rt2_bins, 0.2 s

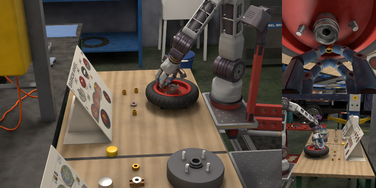R 672 132 90, 31 -34 -89, 75 67 0, 10, tips 18 -13 145, 18 14 145, -18 5 146, -18 -5 146. Base. Camera 868 1739 866, -5 -89 -46, -100 6 -1

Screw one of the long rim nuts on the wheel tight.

0 127 127 128 128 128 99 255 128 128 128 128 128 128 128 128 128 128 128 128 128 128 128
